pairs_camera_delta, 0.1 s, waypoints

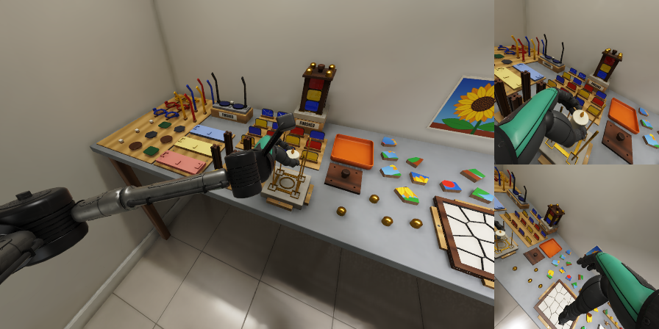R 411 -104 160, 3 73 68, 16 -68 72, 96, tips 15 -12 123, 21 106 124, 4 106 125, -13 107 122, -28 104 102. L 111 -21 503, 76 22 62, 37 64 -68, 31, tips 15 -24 124, 24 -70 125, 6 -70 125, -15 -113 110, -21 -41 53. Base. Head 9 33. Camera 461, -3 -73 -68

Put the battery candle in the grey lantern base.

R: position x=+0 y=+0 z=+1 rotation rx=-0.4 ry=-0.4 rz=-0.3 | L: position x=+0 y=+18 z=+17 rotation rx=-0.5 ry=+0.3 rz=+0.2 grip=-15 thumb thumb_x=+1 thumb_y=-8 thumb_z=-1 index index_x=-1 index_y=+4 index_z=+0 middle middle_x=+1 middle_y=+2 middle_z=+0 ring ring_x=+0 ring_y=+1 ring_z=+0 little little_x=+0 little_y=+0 little_z=+0 | base forward=+0 left=+0 turn_left=+0.0
